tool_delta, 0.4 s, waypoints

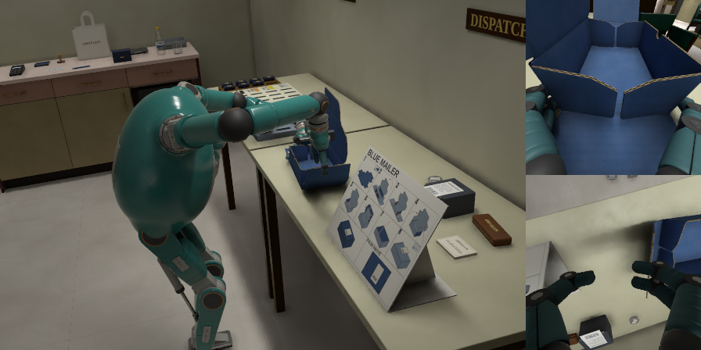R 132 719 1605, 5 98 18, -7 -18 98, 46, tips 0 -32 129, 12 31 131, -12 31 131. L 124 850 2027, 10 37 -92, -99 0 -11, 126, tips 0 94 132, 12 -84 139, -12 -83 141. Base. Camera 879, -4 41 91, 100 9 0

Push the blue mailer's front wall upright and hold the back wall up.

R486493543494497493500t500500500i500500500m500500500 L500501501499500499500t500490506i500507503m500518507 B500500500
